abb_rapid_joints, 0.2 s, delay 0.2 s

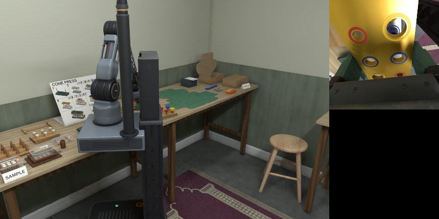R joints 113 21 134 0 25 27, -64 -295 138, 0 0 -100, -65 76 0, 92. Torso joints 547. Base. Camera -152 1342 733, -6 -93 -35, -100 7 -1
MoveAbsJ [112.7,20.6,134.3,-0.4,24.9,27.0], vmax, fine, tool0;
g_MoveTo 91.9;
Set_torso [547.4];
Set_base [0.0,0.0,0.0];

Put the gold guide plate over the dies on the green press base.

MoveAbsJ [112.7,22.4,134.2,-0.4,23.2,27.0], vmax, fine, tool0;
g_MoveTo 81.9;
